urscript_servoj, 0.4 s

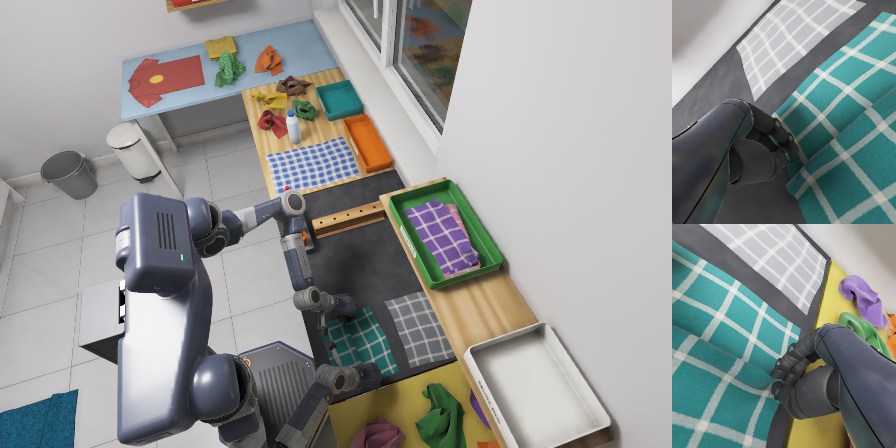R joints 88 34 -128 102 -3 -55 53, 407 -173 20, 0 0 -100, 100 -1 0, 0, tips 16 42 122, 23 55 125, 6 54 124, -10 41 59, -22 41 53. L joints 24 60 -126 97 11 -67 104, 407 34 31, 0 0 -100, -100 9 0, 0, tips 16 -53 122, 25 -56 125, 5 -43 121, -10 -41 59, -22 -40 54. Torso joints 660. Base. Camera 294 -445 1338, 13 55 -82, 95 -30 -6
servoj([1.5363, 0.5912, -2.2324, 1.7831, -0.0441, -0.9593, 0.9218]) # right
rq_move(255) # right
set_thumb([0.016, 0.042, 0.122]) # right
set_index([0.023, 0.055, 0.125]) # right
set_middle([0.006, 0.054, 0.124]) # right
set_ring([-0.010, 0.041, 0.059]) # right
set_little([-0.022, 0.041, 0.053]) # right
servoj([0.4196, 1.0496, -2.1941, 1.6853, 0.1920, -1.1722, 1.8214]) # left
rq_move(255) # left
set_thumb([0.016, -0.053, 0.122]) # left
set_index([0.025, -0.056, 0.125]) # left
set_middle([0.005, -0.043, 0.121]) # left
set_ring([-0.010, -0.041, 0.059]) # left
set_little([-0.022, -0.040, 0.054]) # left
set_torso([0.660])
set_base([0.000, 0.000, 0.0000])

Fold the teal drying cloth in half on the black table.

servoj([1.4583, 0.5737, -2.1235, 1.7582, 0.0432, -1.0078, 0.8499]) # right
rq_move(175) # right
set_thumb([0.015, 0.025, 0.124]) # right
set_index([0.024, 0.069, 0.125]) # right
set_middle([0.006, 0.073, 0.125]) # right
set_ring([-0.010, 0.041, 0.065]) # right
set_little([-0.021, 0.040, 0.059]) # right
servoj([0.4106, 1.0711, -2.1866, 1.6878, 0.2523, -1.1604, 1.8054]) # left
rq_move(198) # left
set_thumb([0.015, -0.025, 0.124]) # left
set_index([0.023, -0.068, 0.125]) # left
set_middle([0.006, -0.069, 0.125]) # left
set_ring([-0.010, -0.041, 0.065]) # left
set_little([-0.021, -0.039, 0.059]) # left
